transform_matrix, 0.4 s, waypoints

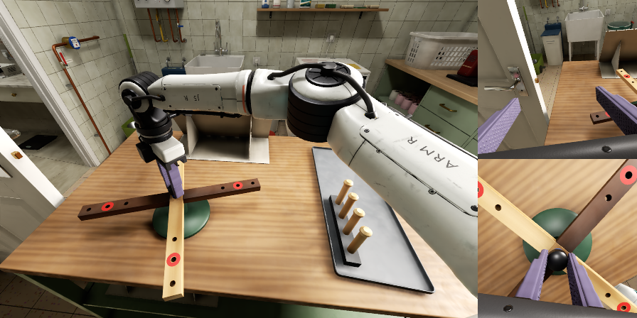R 533 37 120, 0 0 -100, -89 -45 0, 32. L 450 397 331, 89 -16 -42, -17 -98 0, 128. Base. Camera 152 -25 502, 74 -23 -63, -30 -95 0
right matrix: 0.454 -0.891 0.004 0.533 -0.891 -0.454 -0.002 0.037 0.004 -0.003 -1.000 0.120; gripper: 0.032
left matrix: 0.416 -0.175 0.893 0.450 -0.071 -0.985 -0.160 0.397 0.907 0.003 -0.422 0.331; gripper: 0.128
base: 0.000 0.000 0.000

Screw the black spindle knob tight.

right matrix: -0.216 -0.976 0.002 0.533 -0.976 0.216 -0.004 0.037 0.004 -0.002 -1.000 0.120; gripper: 0.000
left matrix: 0.414 -0.177 0.893 0.450 -0.073 -0.984 -0.161 0.396 0.907 0.002 -0.420 0.330
base: -0.001 0.000 0.000
